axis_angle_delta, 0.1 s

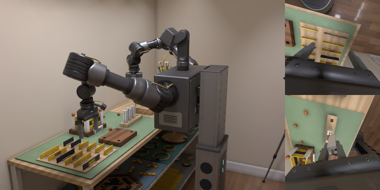R 508 -317 238, 0 0 -100, -91 -41 0, 23. L 414 326 181, 0 0 -100, 0 100 0, 110. Base. Camera -464 1445 727, 44 -86 -25, -89 -45 -2

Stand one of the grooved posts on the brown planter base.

right position: -1.4 5.2 -0.1; rotation: 0.00 0.00 1.00 20.6; gripper: 0.0
left position: 0.1 0.0 0.0
base: 0.0 0.0 0.0
